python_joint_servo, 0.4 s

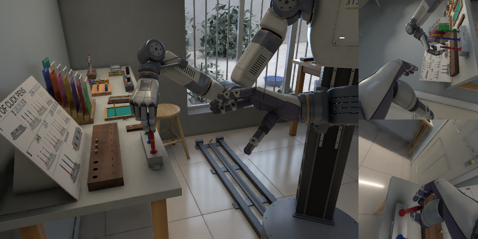R joints 19 24 49 95 34 -105 -51, 443 -560 128, 0 -2 -100, 97 23 -1, 22, tips 15 28 124, 24 65 125, 6 66 125, -10 40 66, -21 39 59. L joints 53 -6 -61 63 108 -32 -110, 563 -299 208, 48 -71 -52, 51 71 -49, 96, tips 15 12 123, 21 -106 124, 4 -106 125, -13 -107 122, -28 -104 102. Torso joints 717. Base. Camera 1085 -207 453, -85 -35 -39, -36 93 -4
right.servo_j([0.336, 0.421, 0.858, 1.661, 0.599, -1.839, -0.896])
right.gripper.move(0.022)
right.move_thumb(0.015, 0.028, 0.124)
right.move_index(0.024, 0.065, 0.125)
right.move_middle(0.006, 0.066, 0.125)
right.move_ring(-0.010, 0.040, 0.066)
right.move_little(-0.021, 0.039, 0.059)
left.servo_j([0.932, -0.108, -1.072, 1.098, 1.884, -0.565, -1.924])
left.gripper.move(0.096)
left.move_thumb(0.015, 0.012, 0.123)
left.move_index(0.021, -0.106, 0.124)
left.move_middle(0.004, -0.106, 0.125)
left.move_ring(-0.013, -0.107, 0.122)
left.move_little(-0.028, -0.104, 0.102)
torso.move(0.717)
base.move(0.000, 0.000, 0.000)

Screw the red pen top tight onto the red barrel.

right.servo_j([0.289, 0.831, 0.473, 1.257, 1.249, -1.875, -1.378])
right.gripper.move(0.023)
left.servo_j([0.932, -0.107, -1.070, 1.097, 1.885, -0.567, -1.925])
